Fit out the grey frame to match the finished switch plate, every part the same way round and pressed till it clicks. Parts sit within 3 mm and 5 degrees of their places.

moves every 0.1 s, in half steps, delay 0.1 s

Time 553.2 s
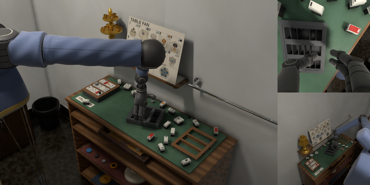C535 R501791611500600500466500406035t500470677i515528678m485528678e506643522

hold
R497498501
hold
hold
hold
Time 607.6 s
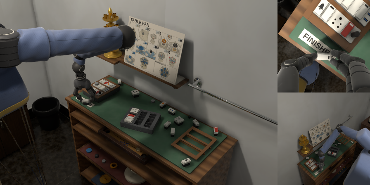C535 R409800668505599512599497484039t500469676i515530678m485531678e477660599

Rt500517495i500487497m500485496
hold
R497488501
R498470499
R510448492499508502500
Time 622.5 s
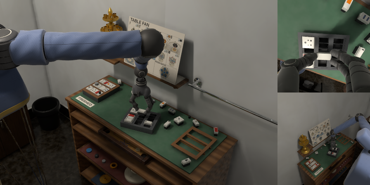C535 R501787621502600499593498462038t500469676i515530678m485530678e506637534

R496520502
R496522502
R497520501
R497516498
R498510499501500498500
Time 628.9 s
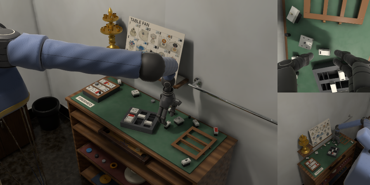C535 R540792606504600505436506423063t500457676i515542678m485542678e505651512

R497530498t500501500i500500501m500499500
R498534499t500504500i500497500m500496500
R498526499t500501500i500498500m500498500
R497512501t500507499i500495499m500495499
R496504500t500500501i500499500m500499500
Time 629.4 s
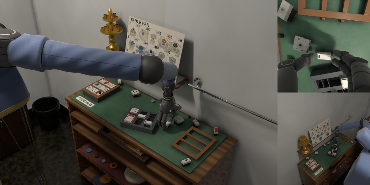C535 R540800606504600505435506424052t500462676i515537678m485536678e505656514

Rt500499500m500501500
hold
Rt500499500
Rt500504500i500496500m500496500
Rt500512500i500489500m500489500
Rt500504499i500497499m500497499
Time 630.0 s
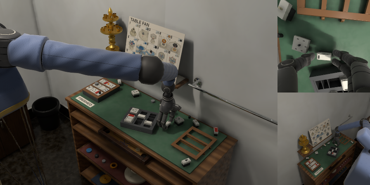C535 R540800606504600505435506424049t500464677i515535678m485535678e505656514

Rt500502500i500498500m500498500
Rt500505498i500497499m500496499
Rt500513497i500491498m500491498
Rt500518495i500486497m500486497
hold
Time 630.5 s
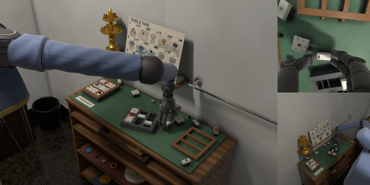C535 R540800606504600505435506424039t500469676i515531678m485531678e505656514

Rt500516495i500486496m500486496
hold
R498494499
R498482499
R494466501500496500500
R484444507500480500500
R474430515498460499500
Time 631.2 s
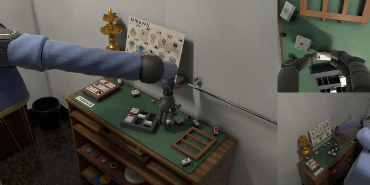C535 R538794606504600505441506420038t500470676i515530678m485530678e505653512

R464440520497438501500e507460516
R453458527496420502500e505466529
R449476530497414501500e503478533
R449488530497414501500e500478538
R450494528499412502500
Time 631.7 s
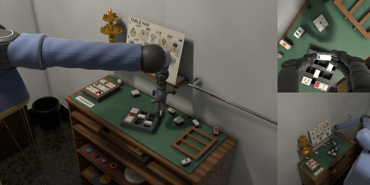C535 R528785612501600504501504400038t500470676i515530678m485530678e506644516

R451496526501414503500
R448498527501416503500
R449496530501416503500
R450496528501424503500
R450498528501432503500e496484545
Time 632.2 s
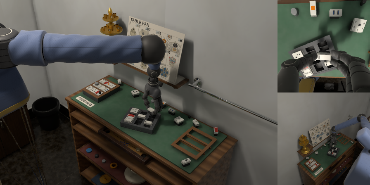C535 R513785621496600503577505437038t500470676i515530678m485530678e506639528

R453500527503448502500
R457502523502464501500
R470506514502480501500
R479506511
R489504503500500500500
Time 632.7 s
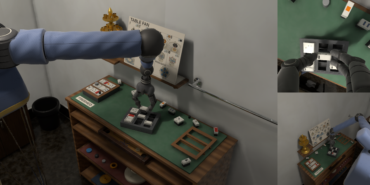C535 R504786626494600503593506463038t500470676i515530678m485530678e506638534

R496500500
R497498501
R497498501
hold
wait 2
R496508500499500497500
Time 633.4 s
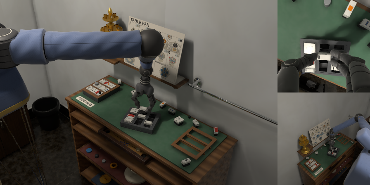C535 R504787627494600502593506463038t500470676i515530678m485530678e505638535

R493520500499500494500
R493524500
R496520500
R498514499
R497510501
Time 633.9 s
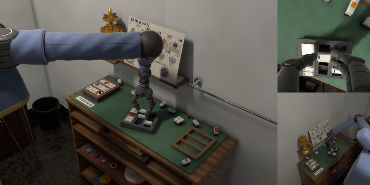C535 R503792627497600502593504462038t500470676i515530678m485530678e505641537

hold
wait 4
Rt500508498i500493499m500493499
Rt500499500i500499500m500499500
Rt500498500i500501500m500501500
Rt500498500i500503500m500503500
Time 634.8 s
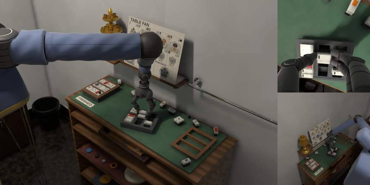C535 R503794627497600502593504462041t500467676i515531678m485531678e505642538

Rt500497500i500504500m500504500
Rt500497500i500504500m500504500
hold
Rt500498500i500501500m500501500
R498486499498500499500t500498500
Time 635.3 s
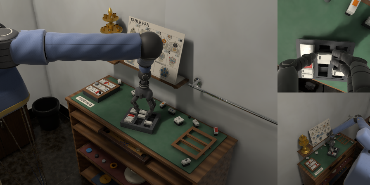C535 R503794627497600502593504462049t500464676i515536678m485536678e505642538

R498466499498500496500
R513456494496500488500i500501500m500501500
R537460483489500472500
R541482483487500471500
R525512490491500480500
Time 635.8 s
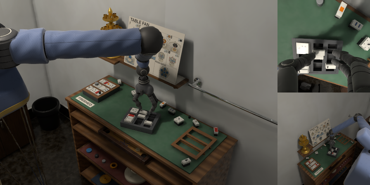C535 R509786624510599497592490463051t500463676i515536678m485536678e505637539

R512532496495500490500
R501536498
R498536496t500499501
R499540494t500496502e496524514
R500534496t500495502e496520518
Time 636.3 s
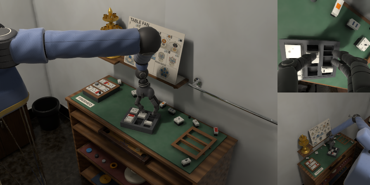C535 R511792624515599495592485463046t500468674i515537678m485537678e504640544

Rt500492504
R504522493t500490504
R504510493t500489505
R501500494t500488505
R499492494t500489504
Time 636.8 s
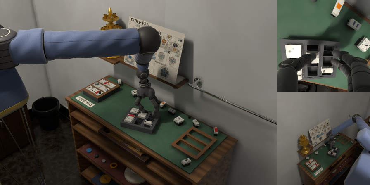C535 R512792624514599495592485463050t500464676i515537678m485537678e504639544

R493490496
R492492497
hold
Rt500498500
hold
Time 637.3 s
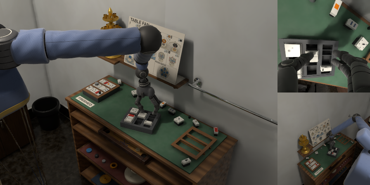C535 R512791623516599494591483463058t500456679i515537678m485537678e504638544

Rt500502499
R498496499t500497499i500505500m500505500
R499484494500504500500t500498498
R505470484503512499500t500499499i500505500
R514472462507538497500t500502499e509510440
R525482440511566497500e510538408
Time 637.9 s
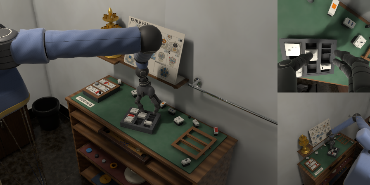C535 R513788622516598494590483459064t500454677i515541678m485541678e505636541

R533492428514582497500m500501500e508536404
R531498430514588497500
R527496441514592497500
R525496445514592497500
R523496448514592497500
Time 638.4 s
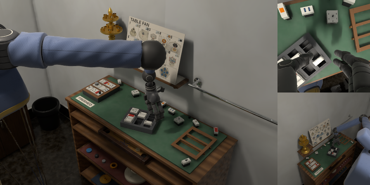C535 R521786604514599495536490407063t500456677i515542678m485542678e506643517

R520498449514590497500e495516443
R521498452511590497500e495512447
R521498452511592497500e494514449
R521498454511592497500e492516448
R521496454511592497500e492512453
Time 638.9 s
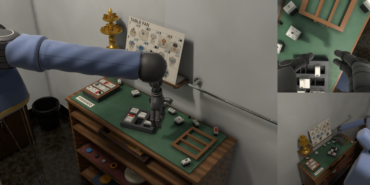C535 R528786590512599496452502412063t500456677i515542678m485542678e505647500

R518498455510592499500e491512457
R517496457510592499500e491510457
R517496457510592499500e490510459
R520496456510592499500e489512458
R520496456510592499500e490510463
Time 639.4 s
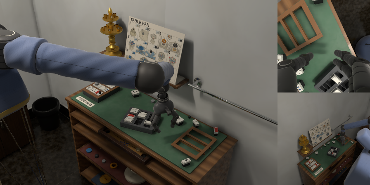C535 R534786578509600497402509483063t500456677i515542678m485542678e503649487

R520498456508590498500e491508466
R519496458507592500500e489510465
R517496457509592501500e489510468
R518498455507592500500e489506468
R519496453507592500500e490504470
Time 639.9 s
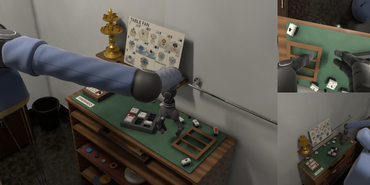C535 R541786564507600499431506572063t500456677i515542678m485542678e499651474

R521494454507592500500e491504473
R522496450506592501500
R522498450506592501500
R524496446506592501500
R525496445506592501500
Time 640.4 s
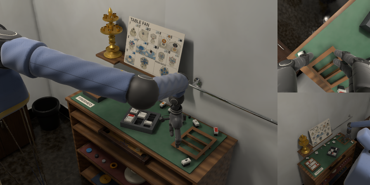C535 R548786551505600500512500599063t500456677i515542678m485542678e495651465

R524496442505590503500e490498475
R527498441503584502500e493496481
R526500443503578502500
R523506448502564501500
R516514458502548501500
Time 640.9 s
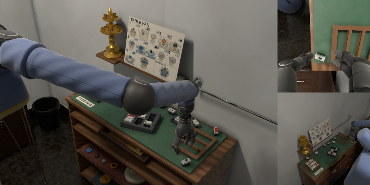C535 R555786537503600501576497565063t500456677i515542678m485542678e493650459

R511518474500530500500
R504518486500514500500
R498510496
R496502500
hold
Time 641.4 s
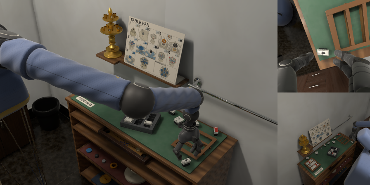C535 R558791530502600501590498544063t500456677i515542678m485542678e492652457

hold
hold
R498508499t500505500i500495500m500495500
R498520496
R497530498t500502500i500499500m500499500
R498532499t500507498i500495499m500495499
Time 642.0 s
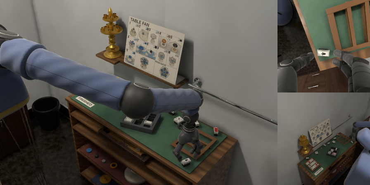C535 R558794530502600501590498544057t500459677i515539678m485539678e492653458

R498524499t500504500i500497500m500497500
R496514500t500510498i500492499m500492499
R496504500t500498501i500501501m500501501
hold
hold
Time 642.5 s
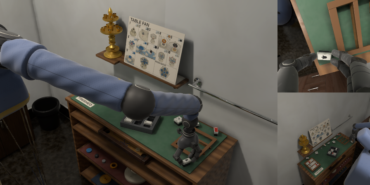C535 R558800530502600501590498544046t500466676i515534678m485534678e493656460

hold
Rt500504500i500495500m500495500
Rt500504500i500497500m500497500
Rt500505499i500495499m500496499
R497496501t500503500i500496500m500497500
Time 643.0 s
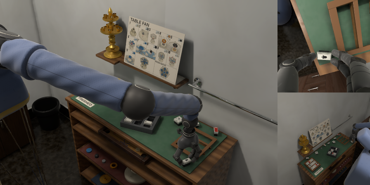C535 R558800530502600501590497544045t500466677i515534678m485533678e493656460

Rt500505500i500495500m500495500
Rt500499500i500499500
Rt500502500i500498500m500499500
Rt500509498i500493498m500494498
Rt500516495i500488497m500490497
Rt500518494i500486496m500487496
hold
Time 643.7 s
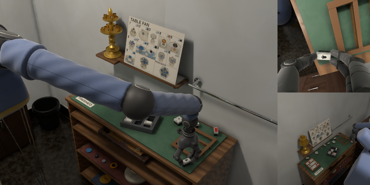C535 R558800530502600501590497544039t500469676i515530678m485530678e493656460

Rt500517495i500485496m500486496
R497492501
R497478501
R495458504500498500500
R483436520500482500500
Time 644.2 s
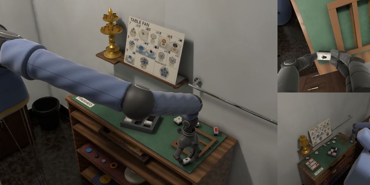C535 R558799530502600501590497544038t500469676i515530678m485530678e493655460

R469422539498464499500e504474500
R451440568498440499500
R436468588499420502500
R432488594498410503500
R437496590498408503500
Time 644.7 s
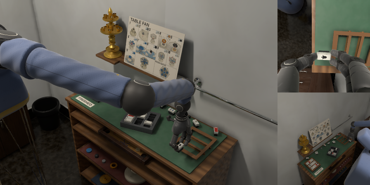C535 R546784546502600502555497583038t500469676i515530678m485530678e495651462

R438498584499406502500e522504556
R441496581500408500500e520502555
R441494581502408501500
R440496578501408503500
R437498586501406503500
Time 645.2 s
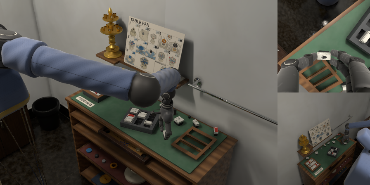C535 R532784567500600501479499598038t500469676i515530678m485530678e499652473

R437498590501408503500e519508573
R436496588502418501500e518502574
R438496584502430501500
R449498567502450501500
R458502552502468501500
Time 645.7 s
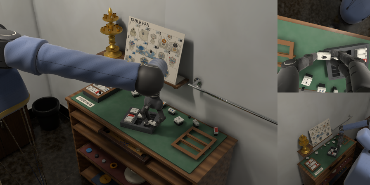C535 R515784591498600501414498552038t500469676i515530678m485530678e503654493

R472506534502484501500
R482508522
R492506509
hold
hold
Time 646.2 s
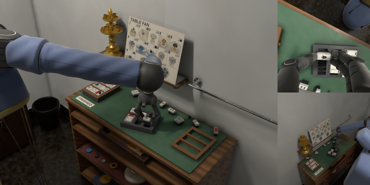C535 R509787600497600501407497538038t500469676i515530678m485530678e504656501

R497496498
hold
hold
R497498501
hold
R497498501
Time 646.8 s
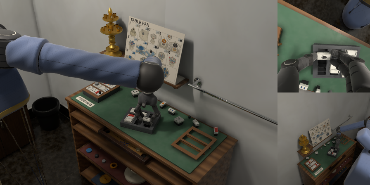C535 R509787600497600501408497538038t500469676i515530678m485530678e504656501

R499508497498498499500
R502518497
R501522498
R498520499
R496514500
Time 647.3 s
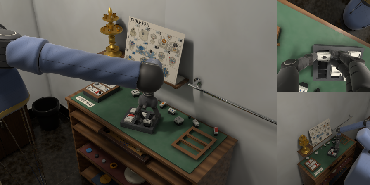C535 R509791600497600500407497537038t500469676i515530678m485530678e504659502

R497510501
hold
hold
hold
hold
Rt500509498i500492498m500493498
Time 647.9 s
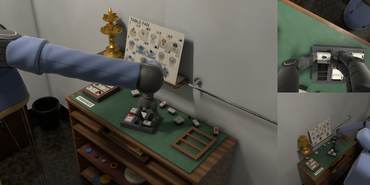C535 R509794600497600501407497537038t500469676i515530678m485530678e504659503

Rt500499500i500499500m500499500
Rt500499500i500502500m500502500
Rt500498500i500503500m500503500
Rt500497500i500504500m500504500
Rt500495500i500505500m500505500
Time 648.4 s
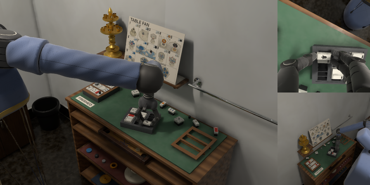C535 R509794600497600501407497537043t500467676i515533678m485532678e504659503

Ri500503500
Rm500502500
R496486500
R496466500502500501500
R480456506505500508500e502482489
